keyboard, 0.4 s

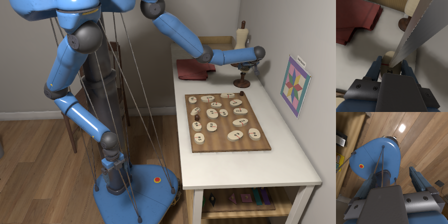R -276 991 869, 0 100 0, -70 0 -71, 94. L 464 759 1536, -8 70 71, 99 0 12, 56. Base. Camera 1683, -1 58 81, 100 3 0

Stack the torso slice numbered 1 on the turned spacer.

L> f25 z13
